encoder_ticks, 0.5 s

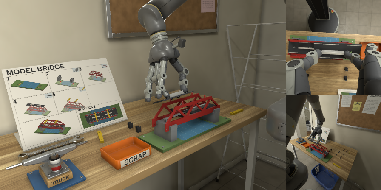R joints 1 24 23 102 -27 90 -91, 462 171 171, -38 1 -93, 5 100 0, 65, tips 0 -47 176, 30 102 174, 0 42 178, -30 100 175. Torso joints 792. Camera -58 759 370, 73 -63 -27, -66 -75 -4
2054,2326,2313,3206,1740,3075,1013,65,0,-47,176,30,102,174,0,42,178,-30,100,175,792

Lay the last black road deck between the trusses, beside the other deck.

2061,2333,2312,3218,1753,3048,1013,51,0,-39,175,30,108,170,0,30,176,-30,99,175,792
